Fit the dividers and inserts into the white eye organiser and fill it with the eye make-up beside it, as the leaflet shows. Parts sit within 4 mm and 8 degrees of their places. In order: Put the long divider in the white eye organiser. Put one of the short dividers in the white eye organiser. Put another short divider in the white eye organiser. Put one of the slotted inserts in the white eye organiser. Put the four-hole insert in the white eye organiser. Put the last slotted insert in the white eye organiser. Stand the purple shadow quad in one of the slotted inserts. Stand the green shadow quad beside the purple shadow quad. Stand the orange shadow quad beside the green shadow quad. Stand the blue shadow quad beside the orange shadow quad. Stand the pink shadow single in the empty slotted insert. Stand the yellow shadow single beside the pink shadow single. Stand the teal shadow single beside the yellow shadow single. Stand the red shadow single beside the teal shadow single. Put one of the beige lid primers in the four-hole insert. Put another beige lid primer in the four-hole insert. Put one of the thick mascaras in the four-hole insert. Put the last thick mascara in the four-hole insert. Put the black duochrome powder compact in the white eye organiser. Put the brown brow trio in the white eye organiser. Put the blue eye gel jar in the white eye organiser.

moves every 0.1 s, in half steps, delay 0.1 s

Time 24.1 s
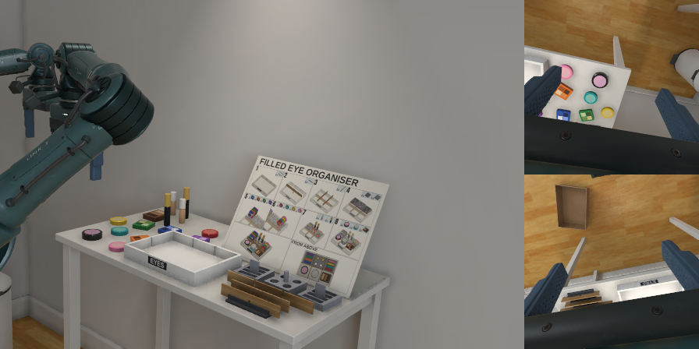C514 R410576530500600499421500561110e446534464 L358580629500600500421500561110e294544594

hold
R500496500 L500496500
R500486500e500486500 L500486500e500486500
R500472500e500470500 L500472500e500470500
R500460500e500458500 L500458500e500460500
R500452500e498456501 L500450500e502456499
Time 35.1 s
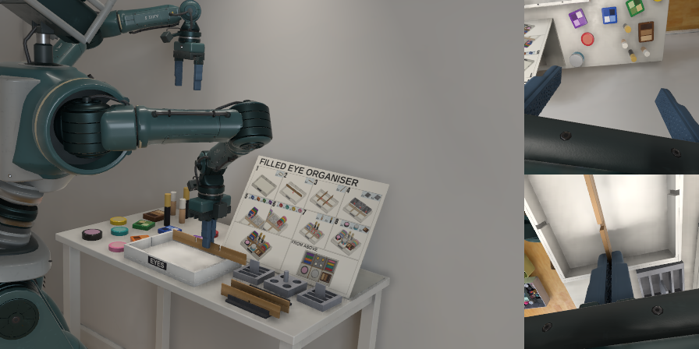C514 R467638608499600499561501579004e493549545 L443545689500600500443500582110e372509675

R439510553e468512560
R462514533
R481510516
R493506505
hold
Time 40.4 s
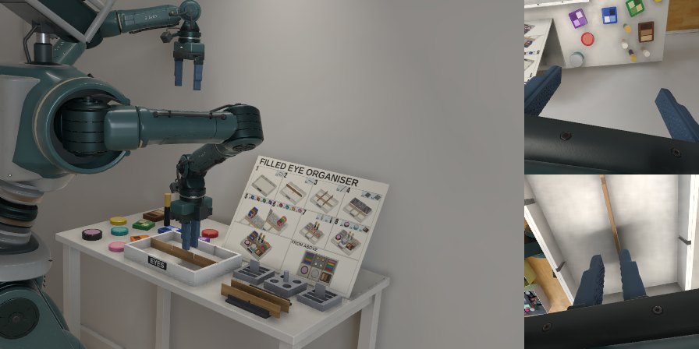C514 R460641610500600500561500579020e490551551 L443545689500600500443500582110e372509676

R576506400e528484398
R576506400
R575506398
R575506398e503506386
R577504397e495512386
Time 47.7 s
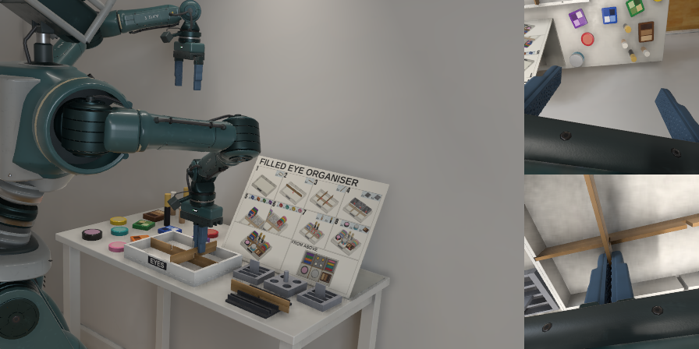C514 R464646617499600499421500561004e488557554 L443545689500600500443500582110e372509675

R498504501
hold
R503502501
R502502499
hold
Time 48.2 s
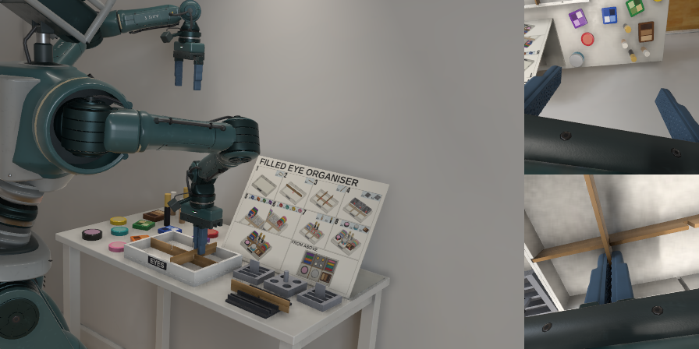C514 R464647617499600499421500561004e488558554 L443545689500600500443500582110e372509675

R499500498
R499502498
R500504500
R500508500
R500510500
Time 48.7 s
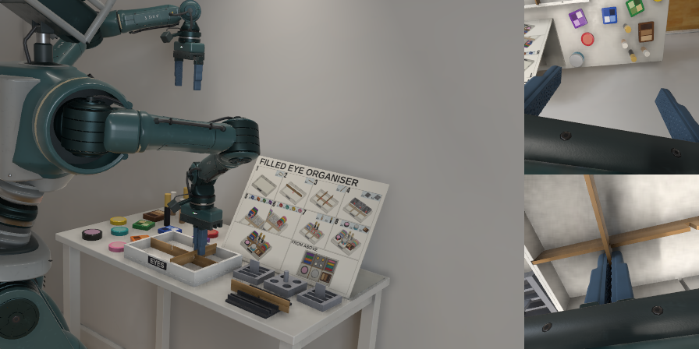C514 R464648617499600499421500561004e488559554 L443545689500600500443500582110e372509675

R500510500
R500510500
R500508500
R500506500
hold
hold
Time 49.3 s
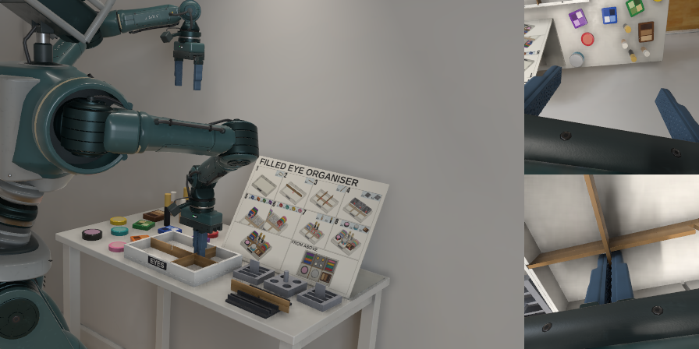C514 R464650617499600499421500561004e488560554 L443545689500600500443500582110e372509675

R500500500
hold
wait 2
R500500500500500500510
hold
hold
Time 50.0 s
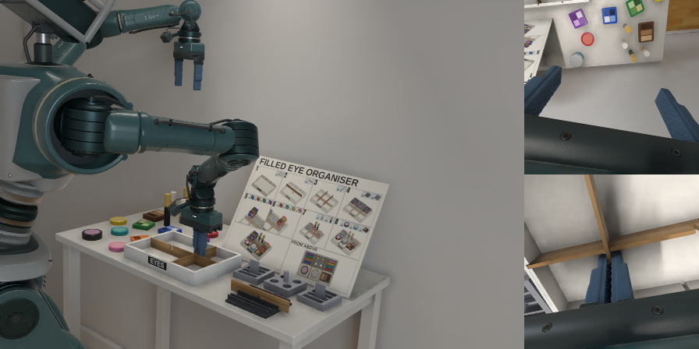C514 R464650617499600499421500561006e488560554 L443545689500600500443500582110e372509676

hold
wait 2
R500494500
R500484500
R503466497500504500500
R507454491500508500500
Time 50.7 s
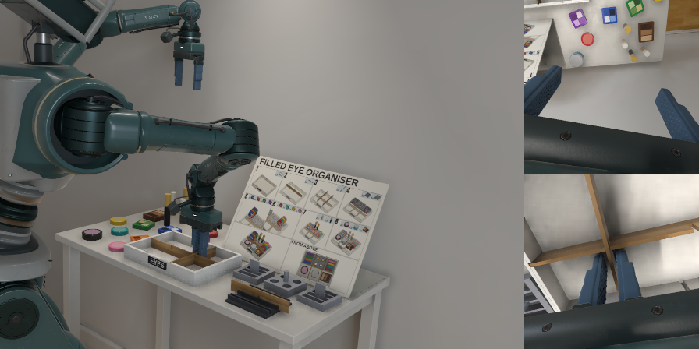C514 R464647617499600499421500561014e489558553 L443545689500600500443500582110e372509675

R519454477500520500500
R532466461500532500506
R546484443500546500500
R556498430500556500500
R558506425500560500500
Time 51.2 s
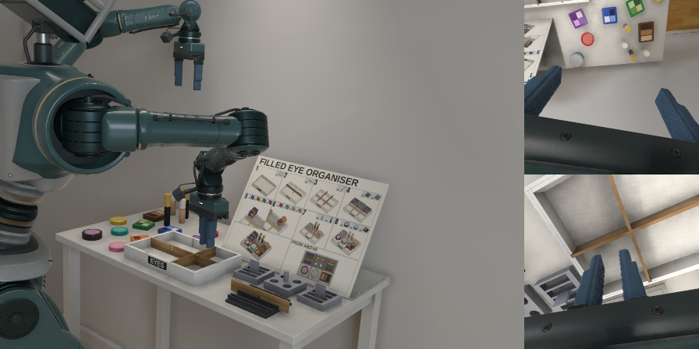C514 R472639607499600500442500581020e495552539 L443545689500600500443500582110e372509676

R561508421500564500500
R561510421498564501500e512492424
R563510421498564501500
R562510423500564500500
R559510422500562500500
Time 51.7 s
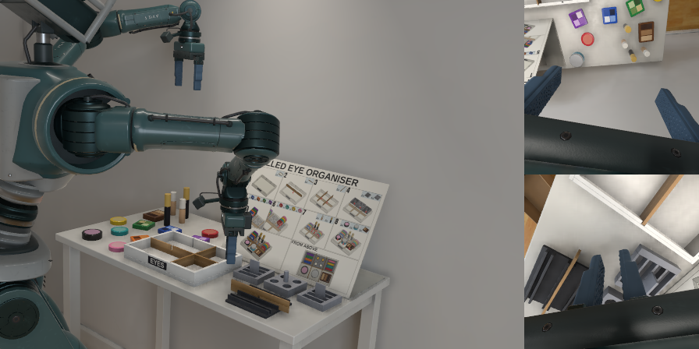C514 R489641587499600500497500600020e498551518 L443545689500600500443500582110e372509676

R561510421500562500500
R560508424499562498500
R554508431499556498500
R544508443500546500500e492498458
R531506459498532501500
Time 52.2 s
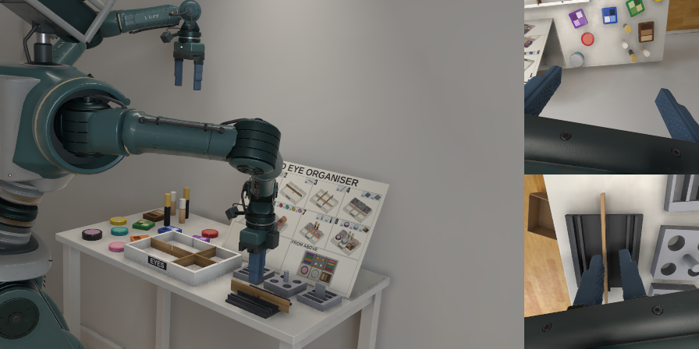C514 R504643567500600500550500587020e496552500 L443545689500600500443500582110e372509676

R520502475498520501500
R508500488500510500500
R503500497
hold
hold
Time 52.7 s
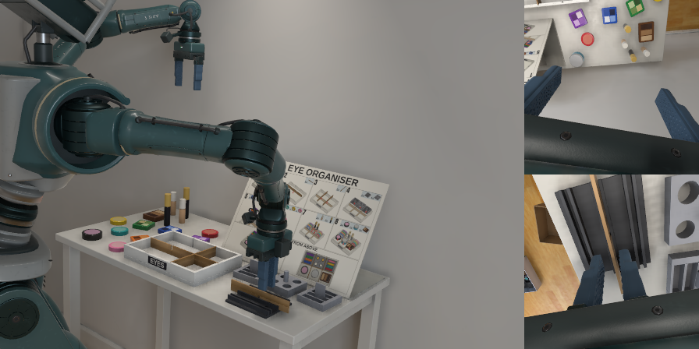C514 R508644563499600500561500579020e495552498 L443545689500600500443500582110e372509676

R500506500
R500514500
R500524500
R502528499
R502524499
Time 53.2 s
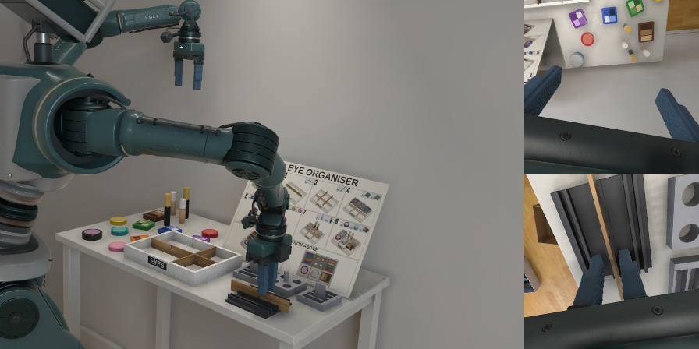C514 R508647563499600500561500579020e496553499 L443545689500600500443500582110e372509676

R500518500
hold
hold
R500500500
R500500500499500498481
hold
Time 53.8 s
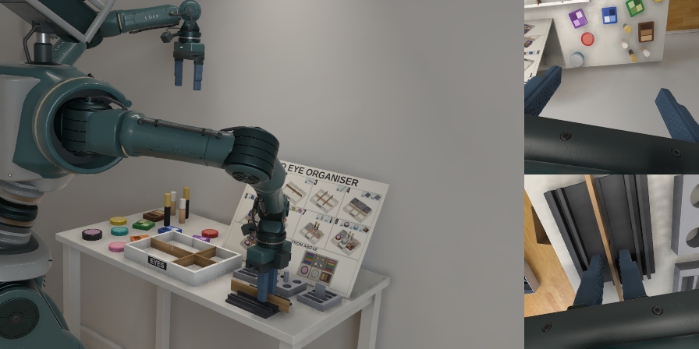C514 R508651563499600500561500579020e496555500 L443545689500600500443500582110e372509676

hold
hold
hold
hold
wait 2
R500490500
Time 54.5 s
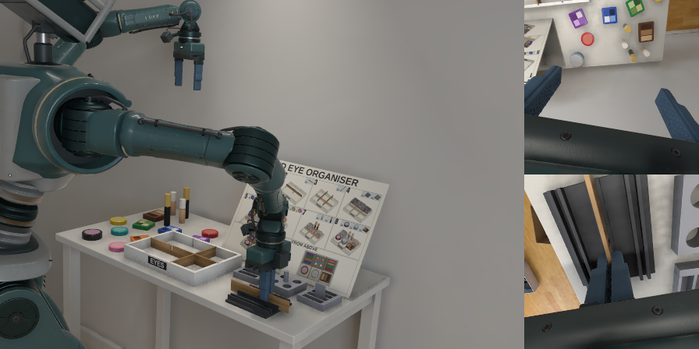C514 R508651563500600500561500579004e496555500 L443545689500600500443500582110e372509676

R500478500
R495460504501502502500
R487448512501508502500
R472448527500520500500
R452458546500534500500e506478526
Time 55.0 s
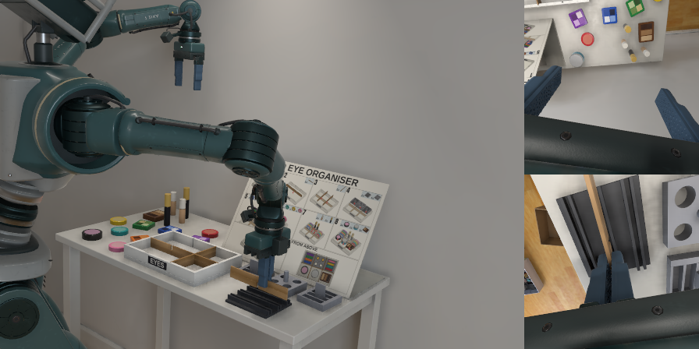C514 R506642564500600500565500576004e495552498 L443545689500600500443500582110e372509676

R428476568500548500500e512488556
R415490582500558500500e514500576
R406498588500564500500e510506593
R402500589501566502500
R402502589501568502500
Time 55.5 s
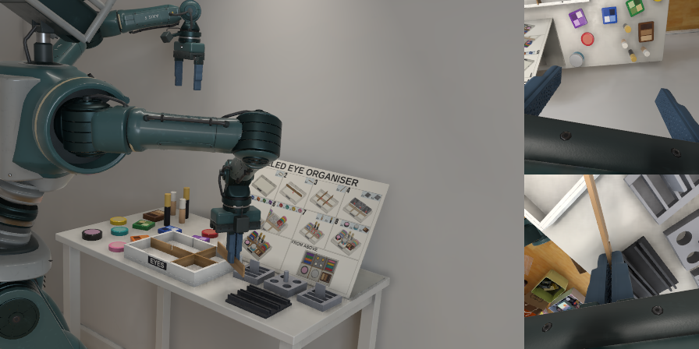C514 R482637586500600499595500531004e498550519 L443545689500600500443500582110e372509675

R402500589500568500500
R404500589500566500500
R403500591502568499500e472514611
R404502587500566500500
R407502585501564502500
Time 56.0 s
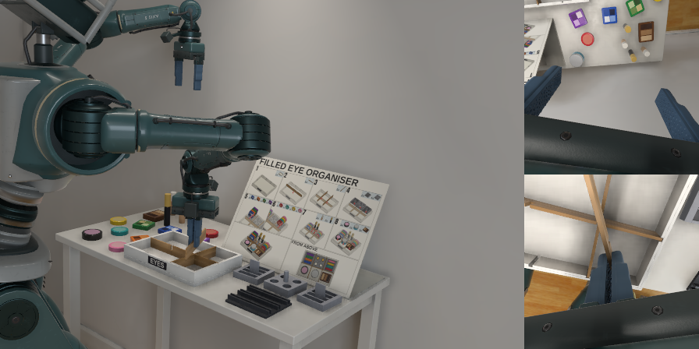C514 R456637609500600499596500471004e491555548 L443545689500600500443500582110e372509675

R420508574501556502500
R437512558502544499500
R460514535502528499500
R480510519500516500500
R494506507
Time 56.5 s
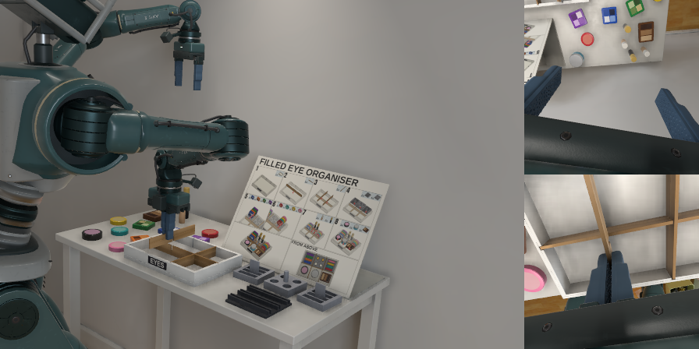C514 R441640621500600499580500440004e483560563 L443545689500600500443500582110e372509675

R499502503
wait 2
R502502499
R501506497
R501508497
R502508499
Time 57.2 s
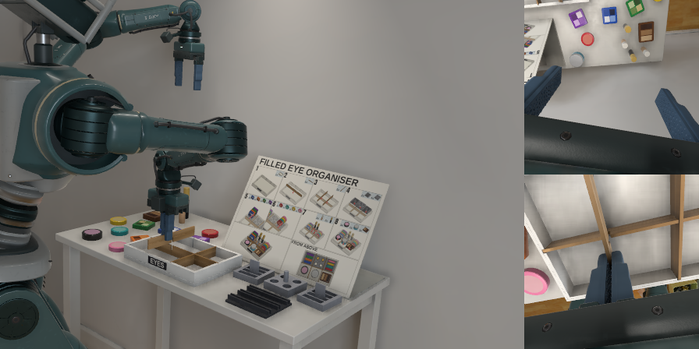C514 R441641622499600499579500439004e482561564 L443545689500600500443500582110e372509675

R500508500
R500510500
R500508500
R502504499
R501502497
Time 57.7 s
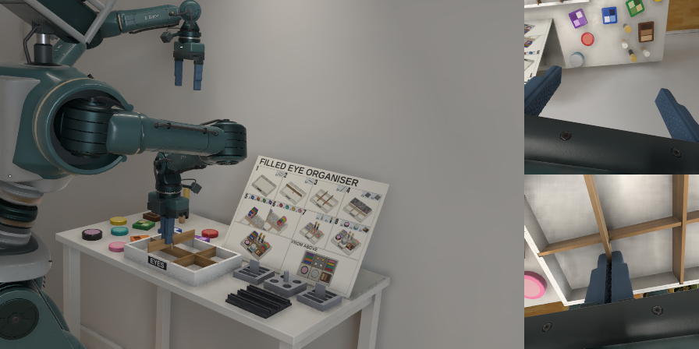C514 R441643622499600499579500439004e482562564 L443545689500600500443500582110e372509675

R499502498
R497502499500500500500
R498502501
R499502503
R502502504
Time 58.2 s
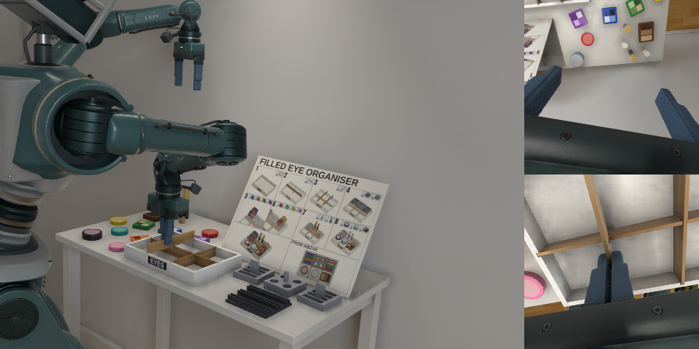C514 R441644622499600499579500439004e481563564 L443545689500600500443500582110e372509675

R503504501
R502508499
R499510498
R499510498
R500510500
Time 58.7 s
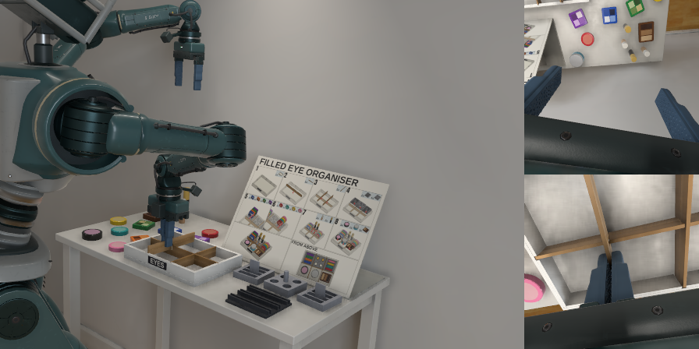C514 R441645622499600499579500439004e481564564 L443545689500600500443500582110e372509675

hold
R500502500
R499500498
R497502499
R498502501
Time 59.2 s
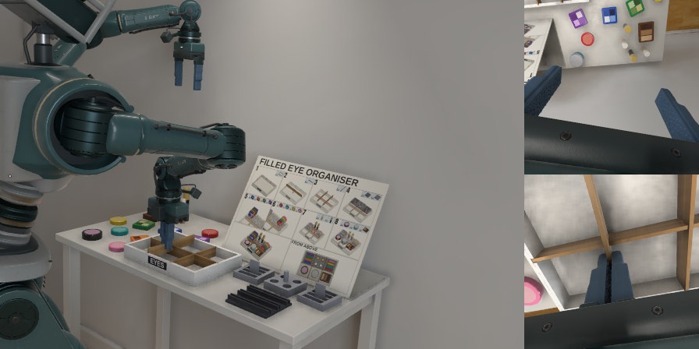C514 R441647622499600499579500439004e481564564 L443545689500600500443500582110e372509675

R499502503
R501502502
R502504499
R502506499
R499508498
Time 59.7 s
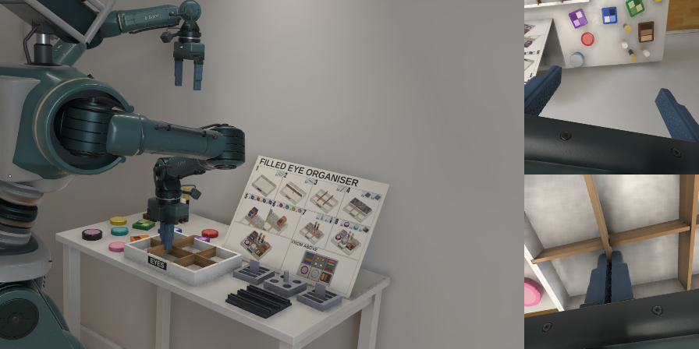C514 R441647622499600499579500439004e481565564 L443545689500600500443500582110e372509675

R497510499
R500510500
R501510502
R500506500
R500504500
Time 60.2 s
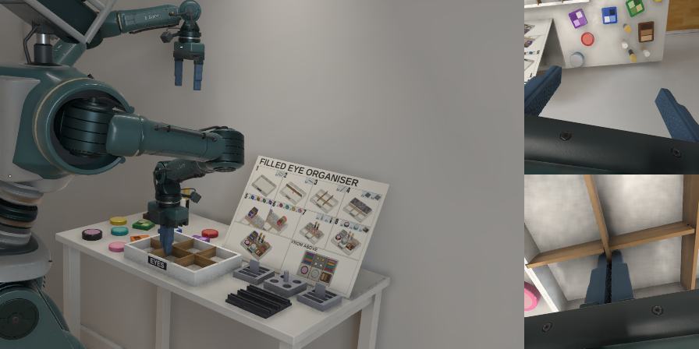C514 R441650622499600499579500439004e480566564 L443545689500600500443500582110e372509675

hold
hold
R500500500
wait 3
R500500500500500500510
hold
hold
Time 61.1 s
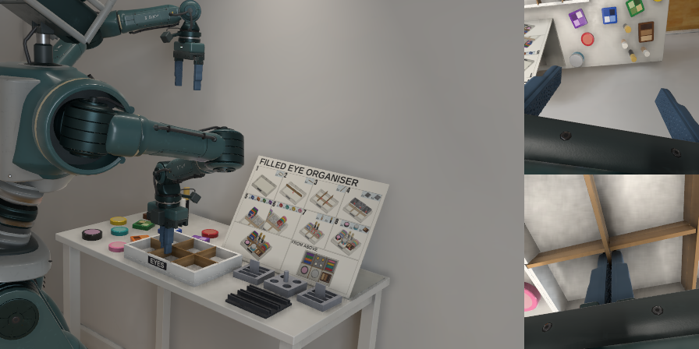C514 R441650622499600499579500439008e480566564 L443545689500600500443500582110e372509675

hold
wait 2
R500494500
R502484499
R506468500502504499500
R512456497500508500500
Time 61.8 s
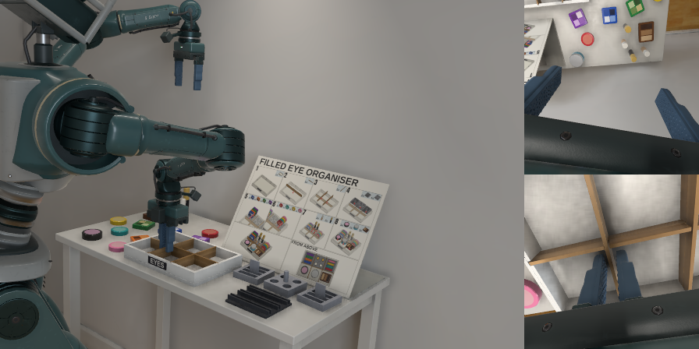C514 R441646622499600499579500438014e481564563 L443545689500600500443500582110e372509675

R525456492500518500500
R542464487500532500505
R561480480500546500500
R575494476500554500500
R580502474500558500500
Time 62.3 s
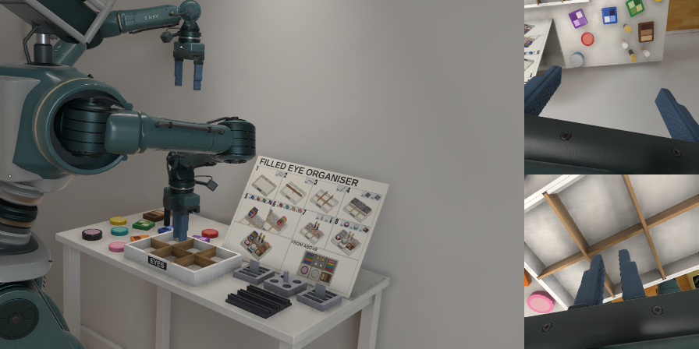C514 R452639618499600500559500419019e486560557 L443545689500600500443500582110e372509675

R582504473500560500500
R583504471500562500500
R584504472500562500500
R584504472500562500500
R584504472500562500500e512496465
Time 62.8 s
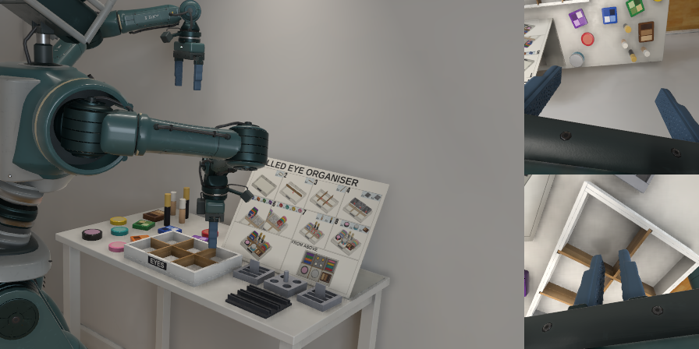C514 R474639612499600500506500400019e493560544 L443545689500600500443500582110e372509675

R582504473499560498500
R582504473499560498500
R572504475500552500500
R563504479500544500500
R542502487500532500500
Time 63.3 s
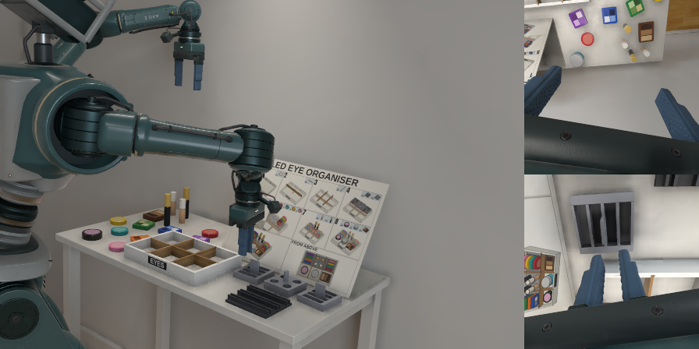C514 R497641605499600500451500413019e496560534 L443545689500600500443500582110e372509676

R525502492500520500500
R511500495
hold
hold
hold
R501508502
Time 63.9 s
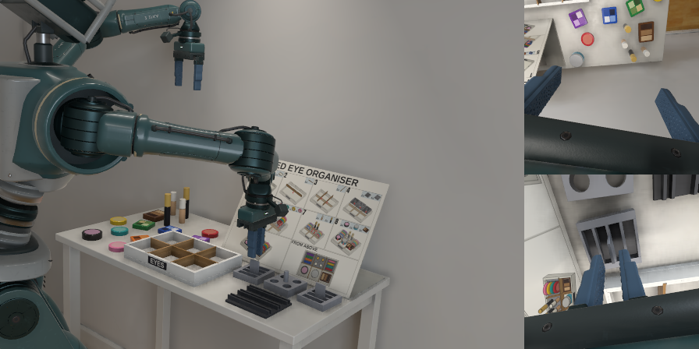C514 R500641604499600500443500418019e496560533 L443545689500600500443500582110e372509675

R501518502
R500532500
R499538498
R500534500
R500524500
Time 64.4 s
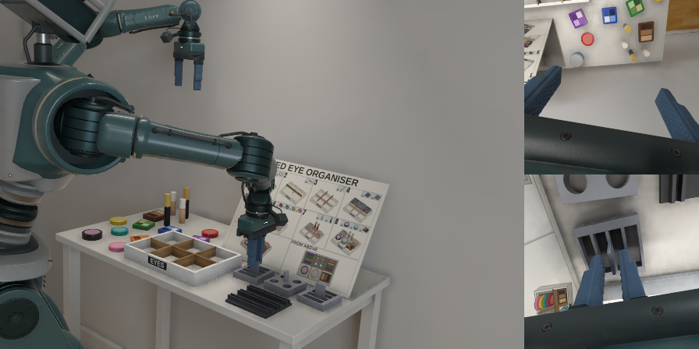C514 R500648604499600500444500417019e495563534 L443545689500600500443500582110e372509675

R500512500
hold
hold
R500498500498500501482
hold
R501500502500500500500
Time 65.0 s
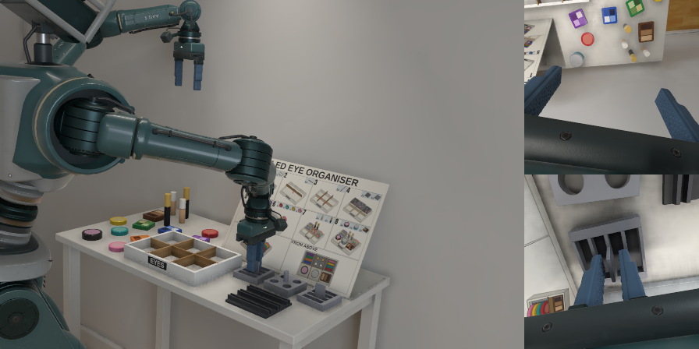C514 R500650604499600500444499417013e494565535 L443545689500600500443500582110e372509675

hold
R500500500
R500492500
R500480500
R496462502
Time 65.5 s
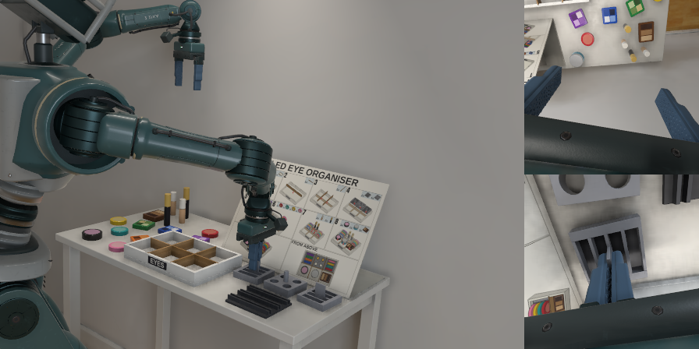C514 R500649604499600500444499417003e495565535 L443545689500600500443500582110e372509675

R489446505
R469438515500502500500
R450440525500504500500
R428458536500504500500e496474532
R415480541500506500500
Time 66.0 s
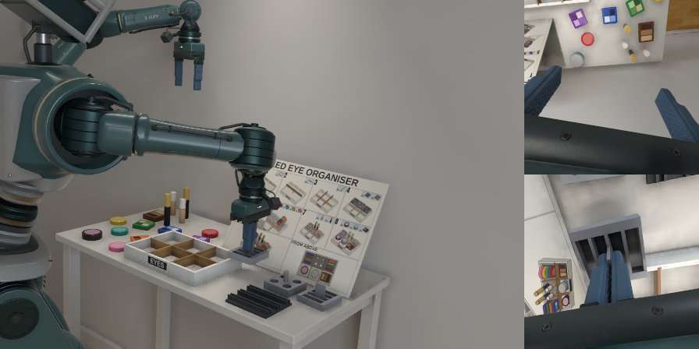C514 R494636607500600500442500418003e496558534 L443545689500600500443500582110e372509675

R421506539
R435520531500504500500
R460524518
R480518508
R493510503
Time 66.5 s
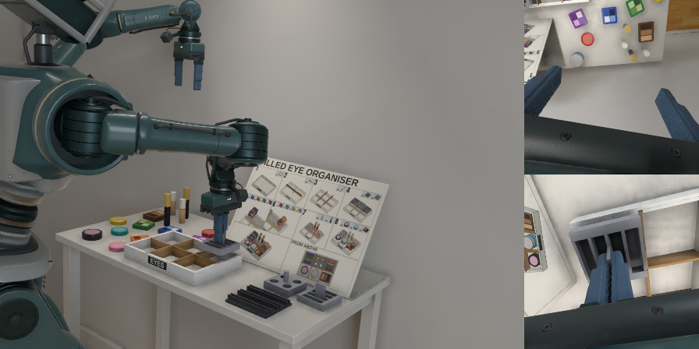C514 R476637615500600500439500421003e492559545 L443545689500600500443500582110e372509675

R498504501
hold
hold
R502502499
R502506499499502503500
R502508499
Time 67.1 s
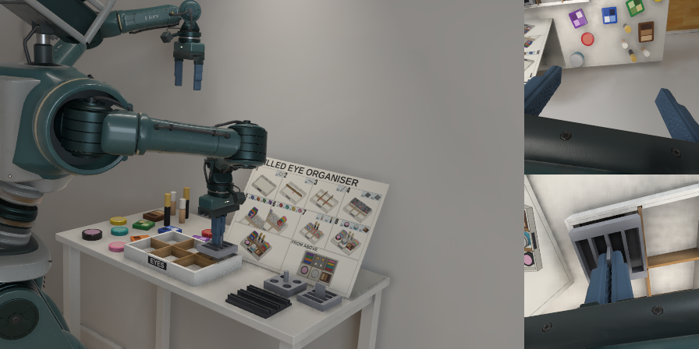C514 R475638615500600500439500421003e492559545 L443545689500600500443500582110e372509675

R500510500500500500500
R498510501
R498510501
R500510500
R500512500
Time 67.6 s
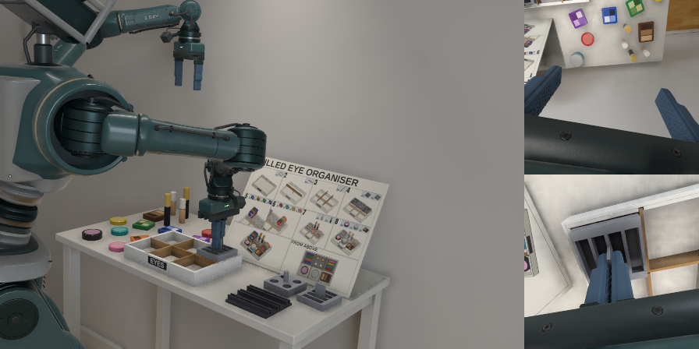C514 R475641615499600499439499421003e492561546 L443545689500600500443500582110e372509675

R500512500
R500512500
R500512500
R500512500
R500510500
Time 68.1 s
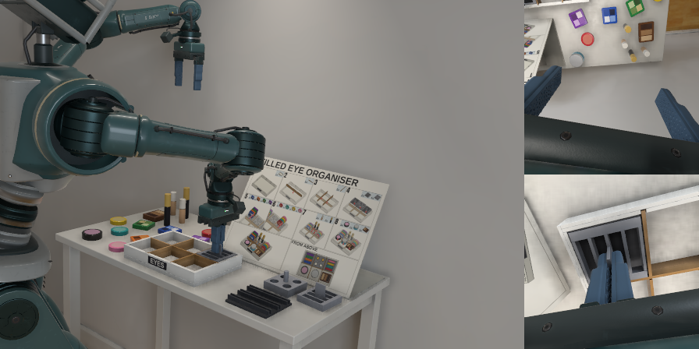C514 R475644615499600500439499421003e491563546 L443545689500600500443500582110e372509675

R499510498
R499512498
R500512500
R500508500
R500504500
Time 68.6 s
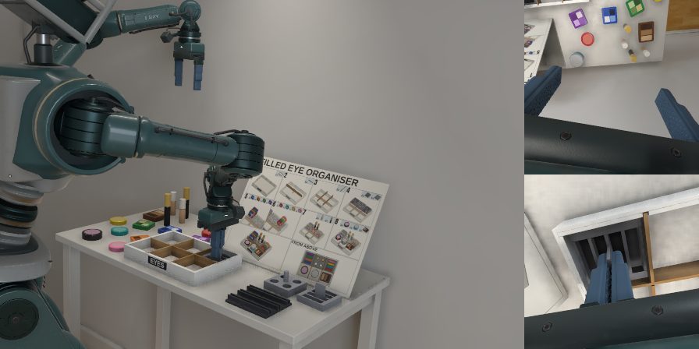C514 R475647615499600500439499421003e491565546 L443545689500600500443500582110e372509675

R500500500
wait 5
R500500500500500500510
hold
hold
hold
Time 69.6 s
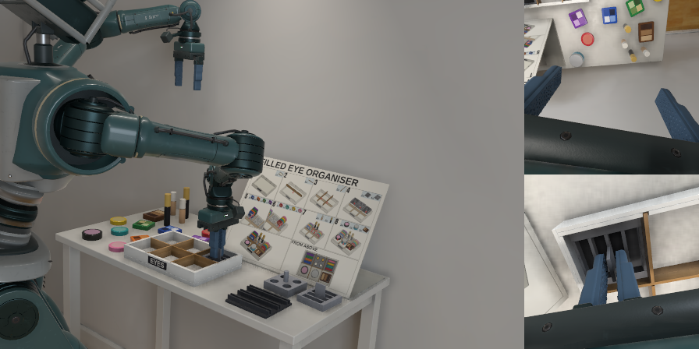C514 R475647615499600500439499421013e491565546 L443545689500600500443500582110e372509675

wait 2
R502490499
R502478499
R507464497
R518456491
R540460477
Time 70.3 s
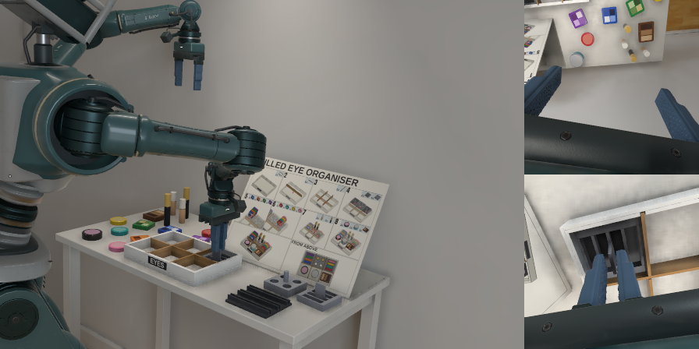C514 R476642615499600500439499421013e492562545 L443545689500600500443500582110e372509675

R562472462500502500514
R587490448500504500500
R602504437
R607512433498502501500
R607512433500504500500
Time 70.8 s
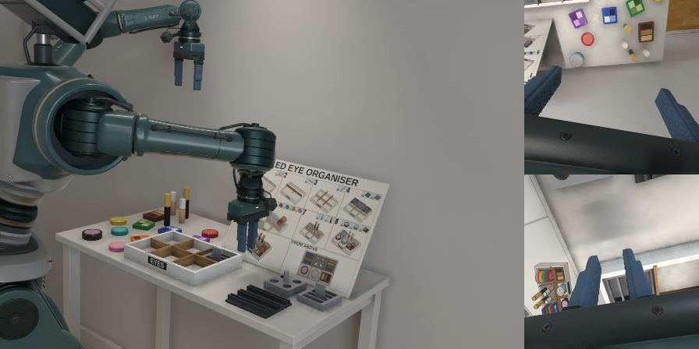C514 R497638603499600500437499422027e496559532 L443545689500600500443500582110e372509675

R600512438
R584510446500502500500
R558508463
R537504479499502498500
R518502491
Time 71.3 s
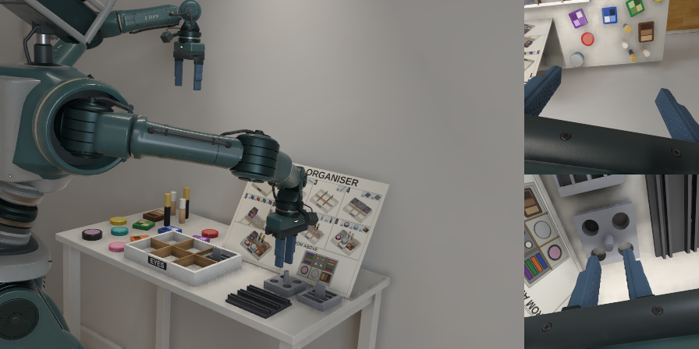C514 R519640590499600500436499423027e497560522 L443545689500600500443500582110e372509675

hold
hold
R498508501
R498518501
R499530498
R499538498
